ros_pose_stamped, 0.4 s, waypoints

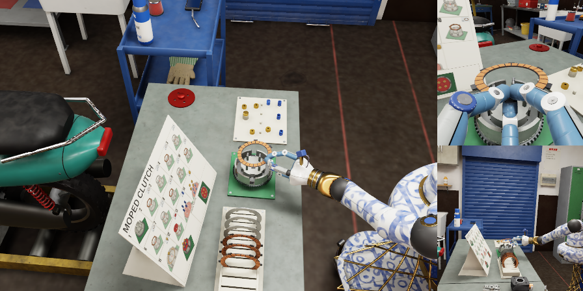R 561 -207 131, 71 -69 -15, -66 -57 -48, 0, tips 0 -7 146, 6 3 146, -9 5 148. Base. Camera 835 617 1212, -9 -64 -76, -99 15 -1
pose: {position: {x: 0.5605, y: -0.2069, z: 0.1310}, orientation: {x: 0.608, y: -0.453, z: 0.646, w: 0.087}}
gripper: {position: 0.0004}
thumb: {thumb_x: 0.0000, thumb_y: -0.0074, thumb_z: 0.1461}
index: {index_x: 0.0062, index_y: 0.0025, index_z: 0.1461}
middle: {middle_x: -0.0091, middle_y: 0.0053, middle_z: 0.1475}
base: {forward: 0.0000, left: 0.0000, turn_left: 0.000}

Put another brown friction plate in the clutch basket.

pose: {position: {x: 0.5626, y: -0.2069, z: 0.1196}, orientation: {x: 0.621, y: -0.467, z: 0.625, w: 0.073}}
gripper: {position: 0.0000}
thumb: {thumb_x: 0.0000, thumb_y: 0.0021, thumb_z: 0.1411}
index: {index_x: -0.0070, index_y: -0.0040, index_z: 0.1379}
middle: {middle_x: 0.0061, middle_y: -0.0054, middle_z: 0.1375}
base: {forward: 0.0000, left: 0.0002, turn_left: 0.000}
